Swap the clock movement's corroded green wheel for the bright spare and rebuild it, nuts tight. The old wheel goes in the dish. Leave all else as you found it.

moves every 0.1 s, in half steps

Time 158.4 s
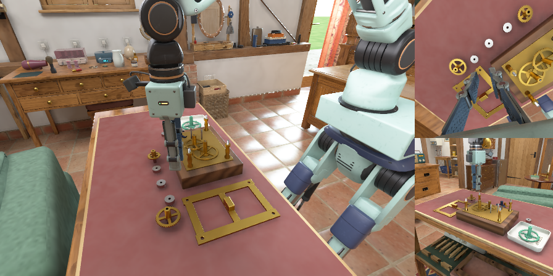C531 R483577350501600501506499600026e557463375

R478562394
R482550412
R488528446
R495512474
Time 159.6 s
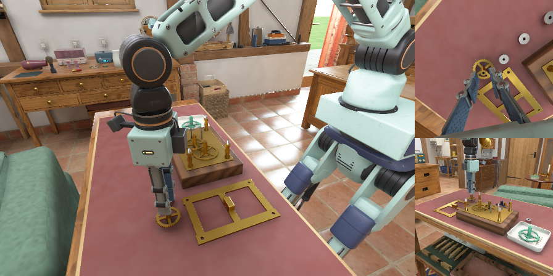C531 R479588333501600500509500600026e551477364

R497528499500502500500
R500524500
R500514500500500500482
R500504500500498500500
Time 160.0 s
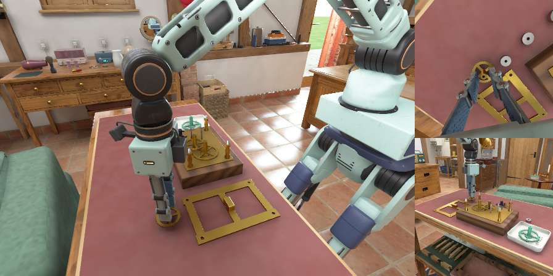C531 R479593333501600501509499600022e549479364

R500500500500494500500
R500500500
hold
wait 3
R500492500
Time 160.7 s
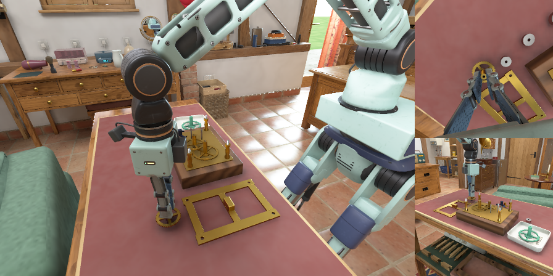C531 R479593333501600501507499600012e549480364

R501480502498498501500
R504456514500486500500
R508434532500476500500
R515418561500482500500
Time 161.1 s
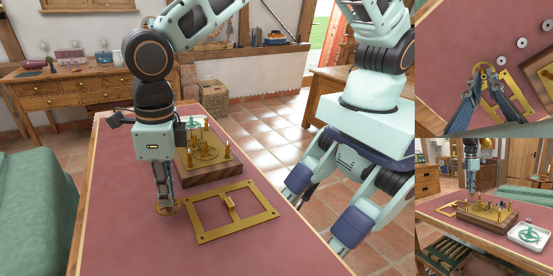C531 R480584336500600500497500600012e552473367

R525414588500492500500
R527420602
R529428608
R528454610
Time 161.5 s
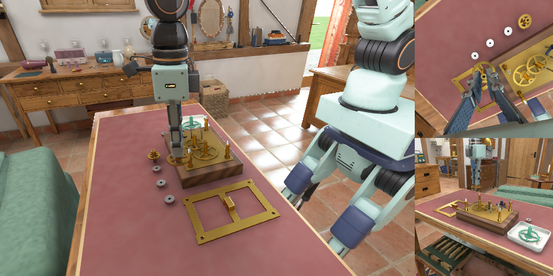C531 R484568354499600499493501600012e562457380

R528476610
R528492610
R528498610
R528504610
